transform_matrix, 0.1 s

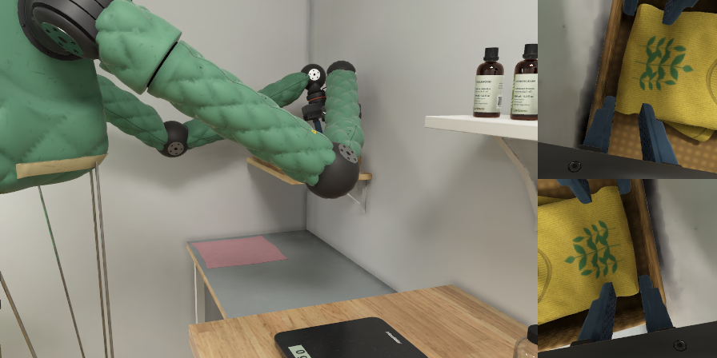R 904 -155 1198, 24 15 -96, 90 -40 16, 26. L 946 -60 1198, 5 -28 -96, -90 40 -16, 26. Base. Camera -265 -1088 1360, 67 72 -18, 73 -68 0
right matrix: 0.360 0.901 0.241 0.904 0.903 -0.401 0.153 -0.155 0.235 0.162 -0.958 1.198; gripper: 0.026
left matrix: -0.433 -0.900 0.046 0.946 -0.870 0.404 -0.284 -0.060 0.238 -0.163 -0.958 1.198; gripper: 0.026
base: 0.000 0.000 0.000

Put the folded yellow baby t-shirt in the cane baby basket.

right matrix: 0.358 0.901 0.246 0.901 0.903 -0.401 0.153 -0.154 0.236 0.168 -0.957 1.210
left matrix: -0.435 -0.899 0.054 0.944 -0.869 0.403 -0.288 -0.059 0.238 -0.172 -0.956 1.209
